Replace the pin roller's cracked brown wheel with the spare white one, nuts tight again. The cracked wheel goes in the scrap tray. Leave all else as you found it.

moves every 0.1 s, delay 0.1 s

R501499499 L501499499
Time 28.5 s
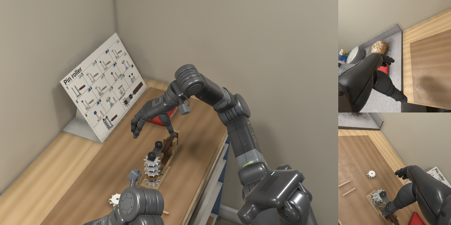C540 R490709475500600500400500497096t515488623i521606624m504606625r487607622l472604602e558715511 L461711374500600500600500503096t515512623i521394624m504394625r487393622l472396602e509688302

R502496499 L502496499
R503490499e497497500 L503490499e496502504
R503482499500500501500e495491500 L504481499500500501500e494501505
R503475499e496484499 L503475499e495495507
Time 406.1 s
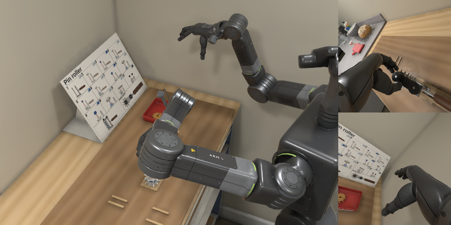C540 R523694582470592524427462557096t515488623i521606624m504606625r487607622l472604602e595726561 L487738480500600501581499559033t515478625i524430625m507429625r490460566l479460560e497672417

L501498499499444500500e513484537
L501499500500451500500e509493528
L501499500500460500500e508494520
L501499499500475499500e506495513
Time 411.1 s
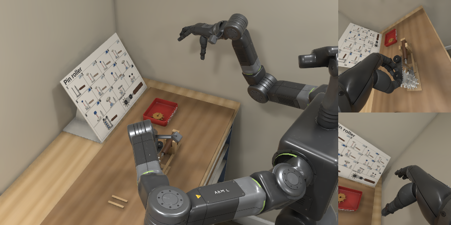C540 R523694582470592524427462557096t515488623i521606624m504606625r487607622l472604602e595726561 L487738479500600501495501400017t518470624i524435625m506440625r490457556l478458551e501682380

L502498501499509501500t490473489
hold
hold
hold
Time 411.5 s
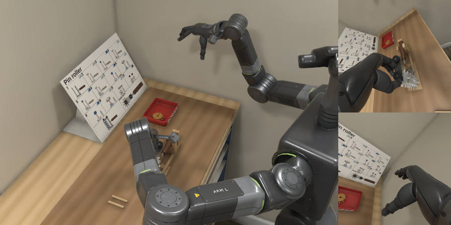C540 R523694582470592524427462557096t515488623i521606624m504606625r487607622l472604602e595726561 L487738479500600500486500401018t518470624i524435625m506440625r490457556l478458551e500682381

Lt493486496i499509498m500504498
Lt500499500i500500501m500500501
Lt500501500i500499500m500499500
Lt499501500i500498500m500498500
Lt498501499i500498499m500497499
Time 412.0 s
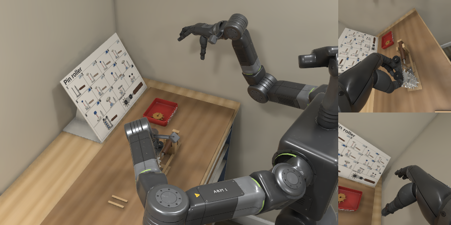C540 R523694582470592524427462557096t515488623i521606624m504606625r487607622l472604602e595726561 L487738479499600500486500401021t520472625i524434626m505440625r490457556l478458551e500682381

Lt498502499i500497499m500496500
L501499500t497508499i500492499m501487500r500502504l501502502
Lt497515500i500487500m501480500l501503503
Lt498512500i499490500m501482500r500502507l500501504
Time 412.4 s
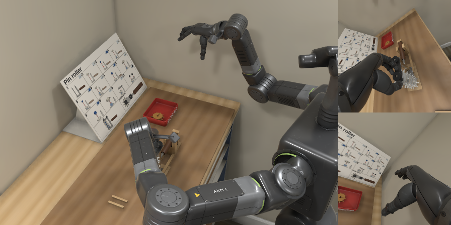C540 R523694582470592524427462557096t515488623i521606624m504606625r487607622l472604602e595726561 L487738480500600500485499401033t517477624i524428625m506431625r490458557l479459552e500682382

Lt499506500m500492500l500501503
Lt499501500i500499500m500500501
Lr500500502l500500502
Lr500500502l500500502
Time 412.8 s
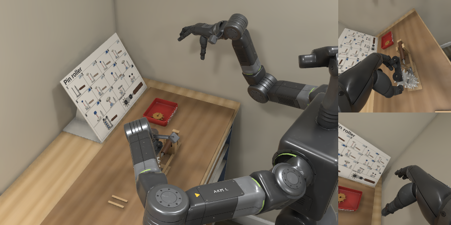C540 R523694582470592524427462557096t515488623i521606624m504606625r487607622l472604602e595726561 L487738479500600500485500401051t515486624i524420625m506419625r490459563l478461556e500682382

Lm500501500r500500502
Lr500500502l501500502
hold
L502494500500499500500l501500502
L502486500500497500500l500500501
L502475500500494500500
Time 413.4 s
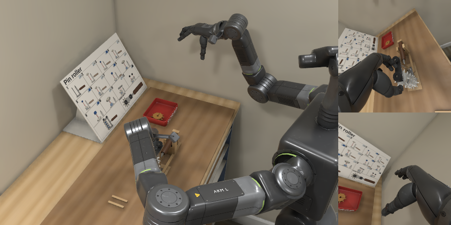C540 R523694582470592524427462557096t515488623i521606624m504606625r487607622l472604602e595726561 L487737479500600500486500401051t515486624i524420625m506420626r490459566l479461559e500682382

L503466499500492500500e505486496
L505464497500489500500
L508469495500487500500
L510475493500486500500
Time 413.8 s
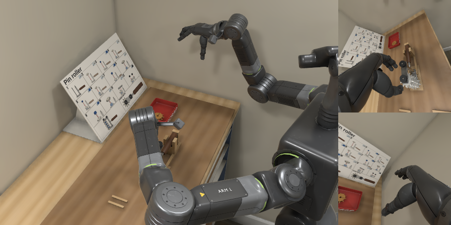C540 R523694582470592524427462557096t515488623i521606624m504606625r487607622l472604602e595726561 L488724479500600500500500400051t515486624i524420625m506420626r490459566l479461559e502678380

L512478491500484500500
L513479490500483500500
L515480489500483500500
L515480489500483500500
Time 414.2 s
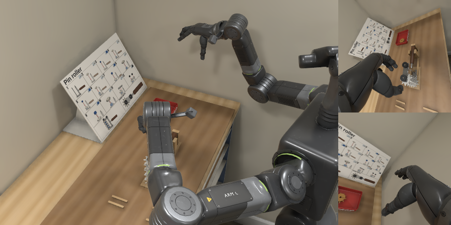C540 R523694582470592524427462557096t515488623i521606624m504606625r487607622l472604602e595726561 L492715475500600500522500402051t515486624i524420625m506420626r490459566l479461559e506675375

L516480488500483500500e509490491
L514481489499484500500
L512484491499487500500
L508490495499491500500
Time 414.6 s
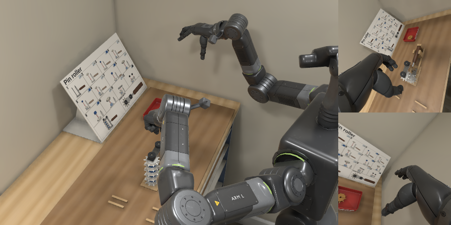C540 R523694582470592524427461557096t515488623i521606624m504606625r487607622l472604602e595726561 L498708470500600500544500410051t515486624i524420625m506420626r490459566l479461559e509672371

L505495498
hold
hold
hold
hold
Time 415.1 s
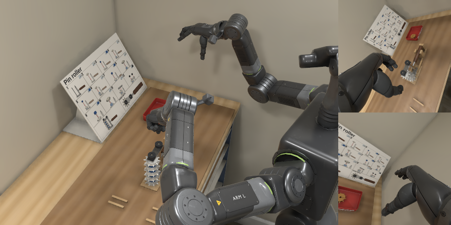C540 R523694582470592524427462557096t515488623i521606624m504606625r487607622l472604602e595726561 L499706469500600499549500413051t515486624i524420625m506420626r490459566l479461559e510670370

hold
L503499500
hold
hold
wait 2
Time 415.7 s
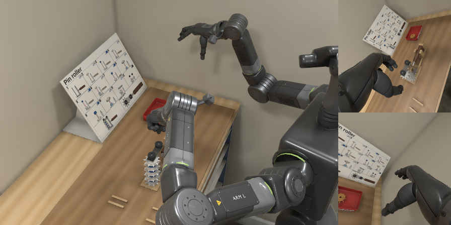C540 R523694582470592524427462557096t515488623i521606624m504606625r487607622l472604602e595726561 L499706469500600499549500413051t515486624i524420625m506420626r490459566l479461559e510670370

hold
hold
hold
hold
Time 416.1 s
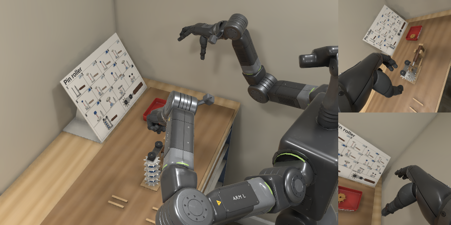C540 R523694582470592524427462557096t515488623i521606624m504606625r487607622l472604602e595726561 L499706469500600499549500413051t515486624i524420625m506420626r490459566l479461559e510670370

hold
hold
hold
hold
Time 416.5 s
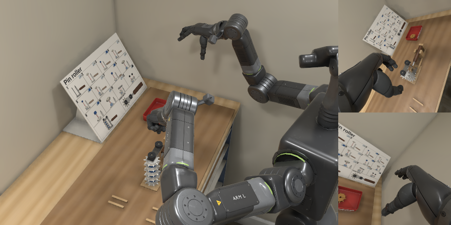C540 R523694582470592524427462557096t515488623i521606624m504606625r487607622l472604602e595726561 L499706469500600499549500413051t515486624i524420625m506420626r490459566l479461559e510670370

done
